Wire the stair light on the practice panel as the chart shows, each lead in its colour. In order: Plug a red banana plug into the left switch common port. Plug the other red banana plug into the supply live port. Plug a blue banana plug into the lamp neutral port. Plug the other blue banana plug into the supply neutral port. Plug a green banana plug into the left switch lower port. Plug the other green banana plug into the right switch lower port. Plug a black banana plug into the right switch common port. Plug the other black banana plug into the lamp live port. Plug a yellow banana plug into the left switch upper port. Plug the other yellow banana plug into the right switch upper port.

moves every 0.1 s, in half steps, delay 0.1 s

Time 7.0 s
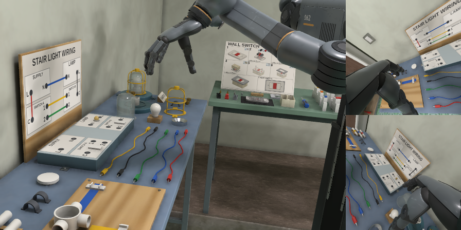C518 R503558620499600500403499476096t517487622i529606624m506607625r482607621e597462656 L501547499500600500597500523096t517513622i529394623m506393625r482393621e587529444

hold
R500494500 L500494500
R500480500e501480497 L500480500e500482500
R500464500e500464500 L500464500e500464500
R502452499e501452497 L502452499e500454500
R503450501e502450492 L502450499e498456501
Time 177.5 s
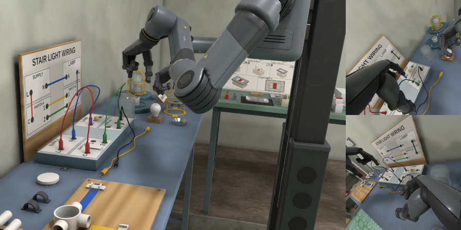C518 R499586614521550416403524490033t517523624i526572625m506571625r487540566e602542655 L475568565502600498581497441052t517501624i528407625m506457575r487460567e520554472

R495478466507482530500t501507498i499494499m500496498r500500499 L497544409498462496500
R495478466507482530500t500502500i500499500m500499500r500500501 L492550409497462495500e559500448
R495478469507482530500 L489554408497462495500e556496452
R496478468510482531500r500500501 L489554408498462496500
R496478468510482531500t500499500 L492554409498462496500
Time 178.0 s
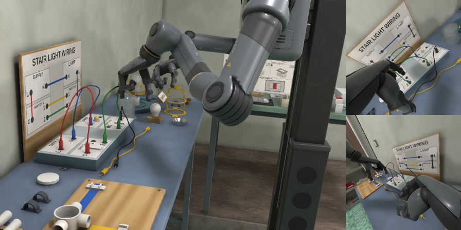C518 R498580605518562424403497474026t517526624i525568625m506568625r487540567e601544653 L474580540507600498596493473053t517501624i528406625m506457575r487460567e536555458

R495476466507482530500 L492554413498464496500
R497478465507480530500 L494558429498470496500
R498480467507480530500 L495564448499480498500
R496478468507482530500 L497574472498488501500
R496478468507482530500 L498578492498496501500e513504502
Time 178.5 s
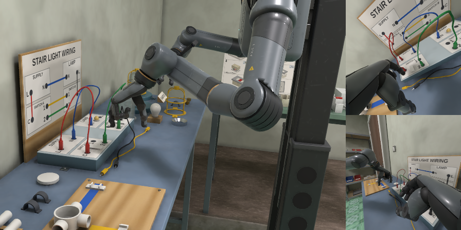C518 R497574596512573432414473456027t517525624i525569625m506568625r487540567e599547652 L472595519511599500599489502053t517501624i528406625m506456575r487460567e550555451

R496480468507482530500 L500572500
R496480468507482530500 L498560501500500500500
R498478467508482532500 L500540500
R498478467507482530500 L500520500
R499480469506482528500
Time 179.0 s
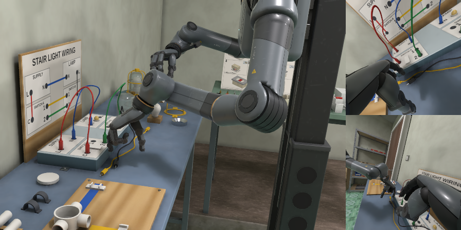C518 R495569587500580439434454440027t517525624i525569625m506568625r487540567e596549651 L472613518511599500599489505053t517501624i528406625m506456575r487460567e553556453

R499482473507484526500 L501502502
R499488480506488520500
R499492489502492512500 L500500500
R500496496
hold
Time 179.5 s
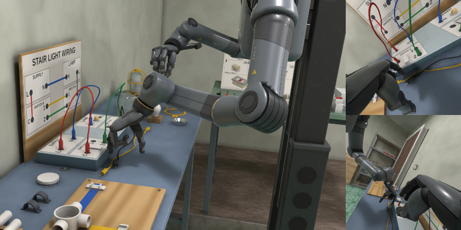C518 R495565581491582443453446430027t517525624i525569625m506568625r487540567e592550651 L472614518511599500599489505053t517501624i528406625m506456575r487460567e553556453

hold
L500512500
L500524500
L500530500
L500530500
